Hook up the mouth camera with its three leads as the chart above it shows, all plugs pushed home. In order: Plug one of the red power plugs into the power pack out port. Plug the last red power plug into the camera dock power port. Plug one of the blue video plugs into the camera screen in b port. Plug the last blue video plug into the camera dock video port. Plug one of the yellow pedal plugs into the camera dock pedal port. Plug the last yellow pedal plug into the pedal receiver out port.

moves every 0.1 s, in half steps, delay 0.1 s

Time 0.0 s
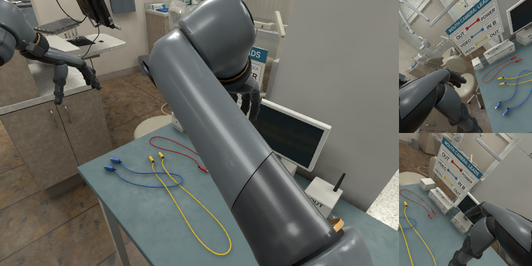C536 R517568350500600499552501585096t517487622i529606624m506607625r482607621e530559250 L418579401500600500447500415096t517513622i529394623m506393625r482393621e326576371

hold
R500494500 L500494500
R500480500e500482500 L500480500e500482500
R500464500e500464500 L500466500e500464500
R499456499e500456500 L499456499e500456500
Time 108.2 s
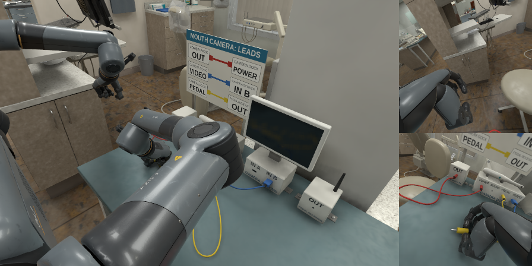C536 R464651408479597516577506564002t518533607i525559608m506544575r487540567e508565323 L421613458515597520589495454009t517472607i526435609m506456575r487460567e359542399

Rt500503498i500496497m500500499r500500499
Rt501509496i499492495m500500497r500500497
Rt502514494i499488493
Ri499490494m500500497r500500497
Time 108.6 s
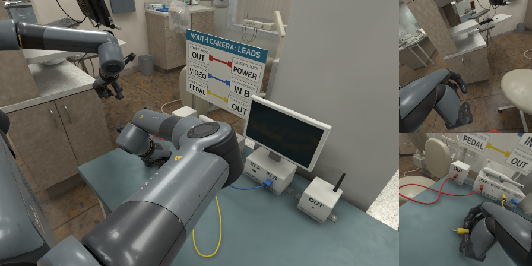C536 R464651408479597516577506564000t517534606i525556607m506544573r487540565e508565323 L421613458516597520589495454009t517472607i526435609m506456575r487460567e359542399

Rt502513495i499488494m500500497r500500497
Rm500500497r500500497
Rm500500497r500500497
R502504499t503513494m500500497r500500497
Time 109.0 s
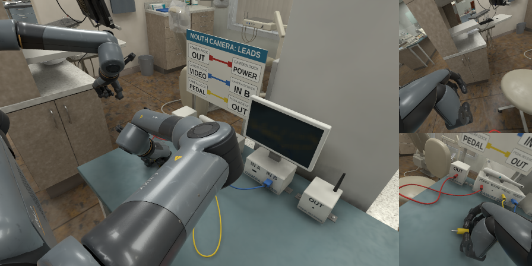C536 R464651408479597516577506564000t517535606i525555608m506544569r487540561e508565323 L421612458516597520589495454009t517472607i526435609m506456575r487460567e359542399

hold
Rm500500497r500501497
hold
hold
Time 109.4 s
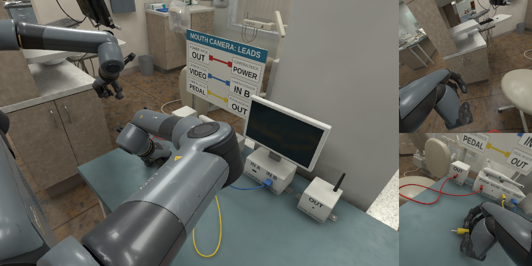C536 R464651408479597516577506564000t517535606i525555608m506544566r487541558e508565323 L421612458516597520589495454009t517472607i526435609m506456575r487460567e359542399

R500490500m500501498r500501499
R502478499
R511464494t503511495i499490494r500502499
R522454486t503507497i500494496m500500499
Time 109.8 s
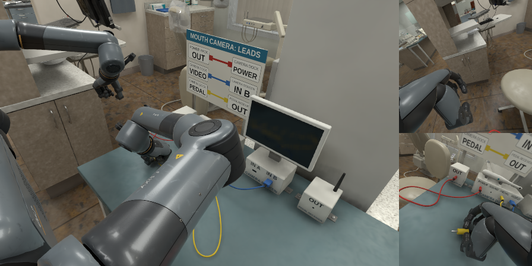C536 R465649408479597516577506564000t516535606i525555608m506545564r487542557e509564323 L421613458515597520589495454009t517472607i526435609m506456575r487460567e359542399

R544448471498506501500t503505498i500495497
R567450456497514502500
R581458448495524504500
R582468446491530505500t502508497i499493496
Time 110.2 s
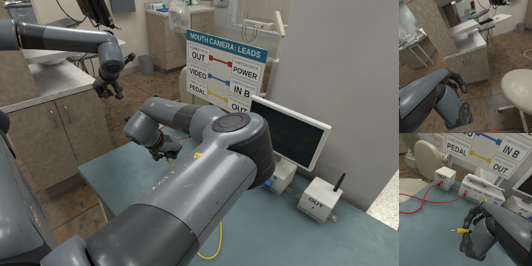C536 R474638402479597516580507560000t517535607i525556608m506545563r486543556e517556315 L421613458516597520589495454009t517472607i526435609m506456575r487460567e359542399

R582476446489536506500t502509496i499491495
R581482448489542509500t502511495i499490494
R579490449489544509500t503512494i499489493
R579494449489546509500t503513493i499488492
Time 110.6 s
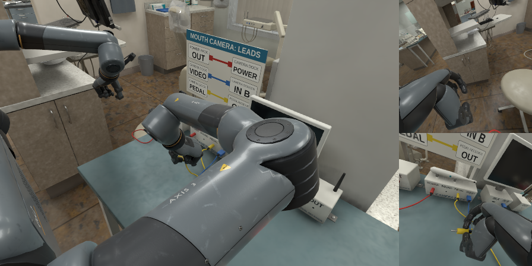C536 R494632389479596516594516532000t517535607i525556608m506545563r486543556e526551304 L421613458516597520589495454009t517472607i526435609m506456575r487460567e359542399

R576496451490548510500
R573498454491548512500t504514493i499486492
R569500455493548513500
R569502455494548512500t503512495i499488494
